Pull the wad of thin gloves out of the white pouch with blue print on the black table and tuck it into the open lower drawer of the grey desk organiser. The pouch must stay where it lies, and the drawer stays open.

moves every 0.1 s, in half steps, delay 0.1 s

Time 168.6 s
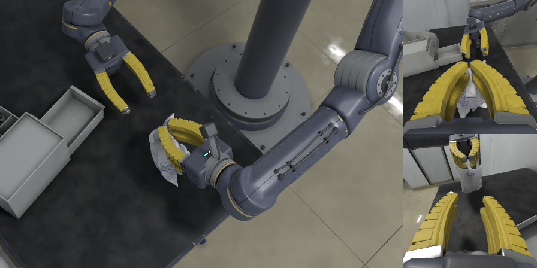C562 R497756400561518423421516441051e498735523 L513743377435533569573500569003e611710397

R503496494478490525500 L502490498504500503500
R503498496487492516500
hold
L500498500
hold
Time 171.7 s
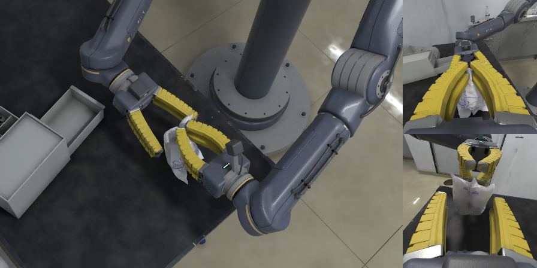C562 R519754378573520435434501425090e508721494 L521739375434512574575500566003e610712398

R500502500500500500460
R500500500500498500460
R500500500500500500460
hold
R502500502500500500460
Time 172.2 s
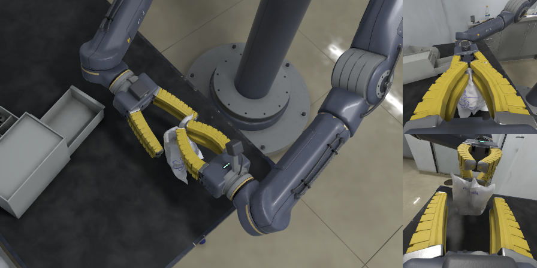C562 R519754378574520435434501425081e508721494 L521739375434512574575500566003e610712398

R500500500500500500460
hold
R500500500
hold
hold
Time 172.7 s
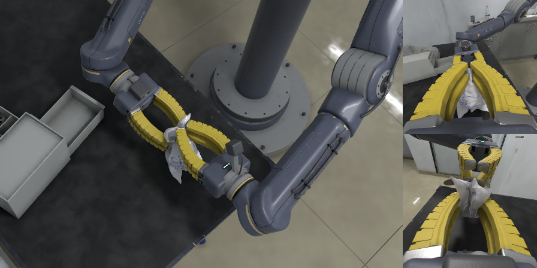C562 R519754378573520435434501425036e508721494 L521739375434512574575500566003e610712398

hold
hold
R498500502500500500490
R495500503500500500490
R496500501500500500490
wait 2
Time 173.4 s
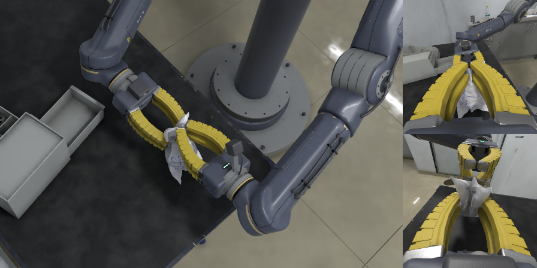C562 R518754379573520435434501425036e507721494 L521739375434512574575500566003e610712398

hold
hold
R500500500500500500490
R500500500500500500490
R500500500500500500490
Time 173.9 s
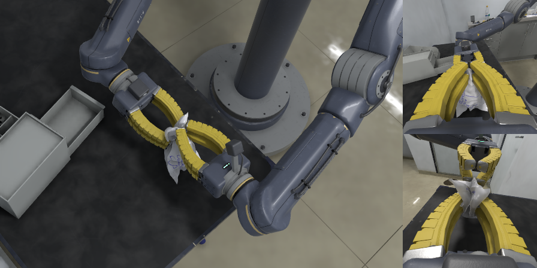C562 R518754379573520435434501425017e507721494 L521739375434512574575500566003e610712398

R500500500500500500490
R500500500500500500491
R500500500500500500494
hold
hold
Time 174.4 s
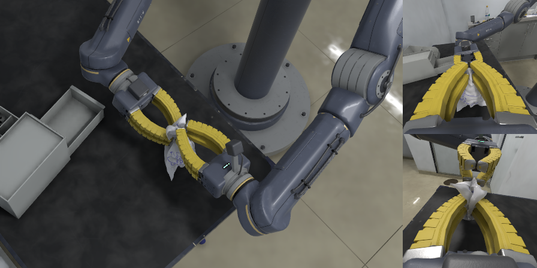C562 R518754379573520435434501425006e507721494 L521739375434512574575500566003e610712398

hold
hold
R500500502500500500490
hold
R500500500
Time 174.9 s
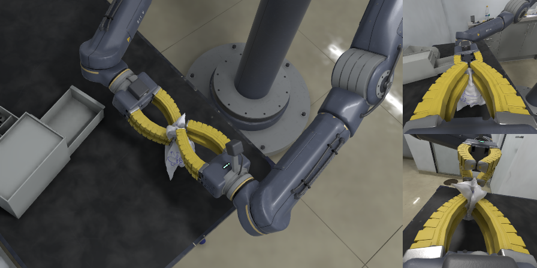C562 R518754379573520435434501425003e507721494 L521739375434512574575500566003e610712398

hold
hold
hold
R497498504 L504500499
R493498507 L507500495
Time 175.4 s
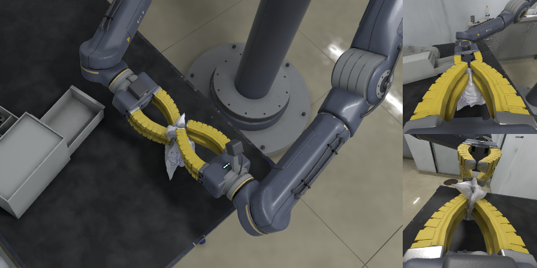C562 R518753379573520435434500425003e507721494 L522739375434513574575500566003e610712398

R491498509 L509500491e494500501
R491500509 L510500489e491498503
R491500509 L509500491e494498501
R490500511 L509500491e498496500
hold
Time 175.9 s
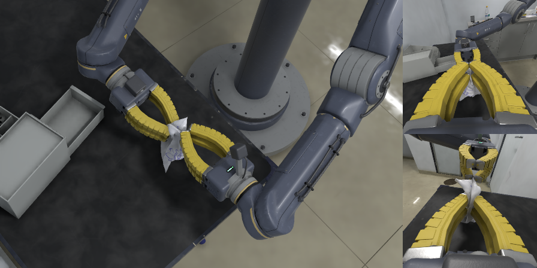C562 R516753381573520435434501425003e506722496 L523740373434512574575500566000e609712399

hold
L505498497
hold
hold
hold
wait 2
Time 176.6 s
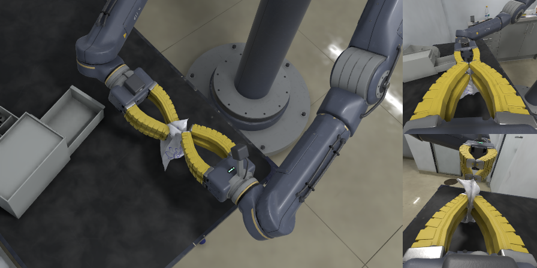C562 R516753381573520435434501425003e506722497 L524740373434512574575500566000e609712399

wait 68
R495500503 L503498494
R493500507 L505496493
R491502509 L507494491
R491502509 L507494491
R491502507
hold
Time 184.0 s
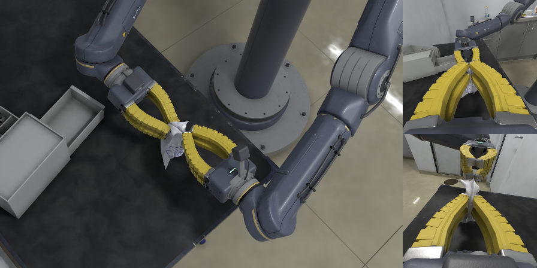C562 R515753382574520435434500425002e505723497 L524739373434512574575500566000e609712398

hold
R493504505
L507496493
R491502507
R491502509 L509494491
R488504510 L510494489e498498500
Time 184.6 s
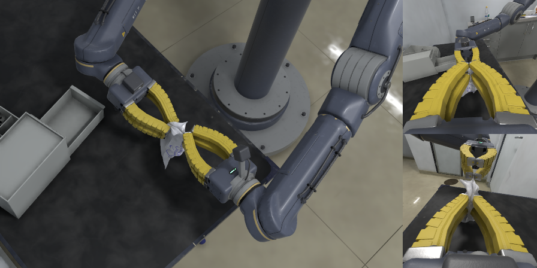C562 R515753382574520435434500425002e505723497 L524739372434512575575500566000e609712398

R489504508 L510494487e496498499
R487504508
R489504508
hold
hold
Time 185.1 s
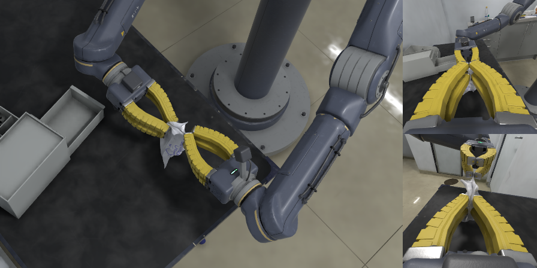C562 R514753382574520435434500425002e505723498 L525739372434512574575500566000e608712399

L507496491
hold
hold
R491504507 L507496491
R488502510 L510494489
R486502512 L512494488
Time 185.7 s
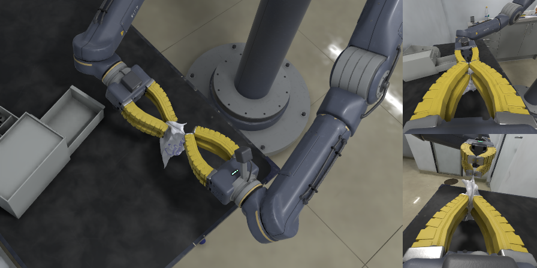C562 R514753383574520435434500425002e504723498 L525739371434512574575500566000e609712398

R486504512 L512494488
R489504508
hold
hold
hold
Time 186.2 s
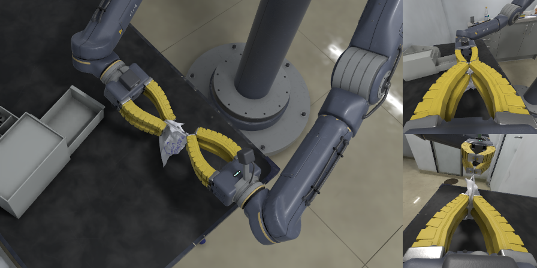C562 R513753384574520435434500425002e504723499 L526738371434512574575500566000e609711398

hold
L505496493
hold
hold
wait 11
R500502500 L500498498
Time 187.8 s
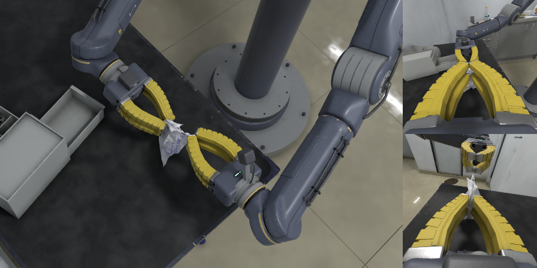C562 R513753384574520435434500425002e504723499 L526738371434512574575500566000e609711398

R505502495e496494497 L495500503
R509500491498500500500 L491502507
R510498489 L488504510
R509498491
hold
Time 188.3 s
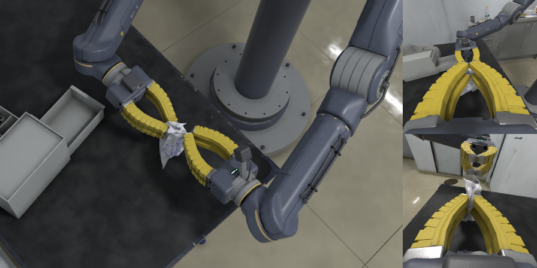C562 R515753382574520435434500425003e504722497 L524739372434512574575500566000e609712399

L498500500
hold
hold
hold
hold
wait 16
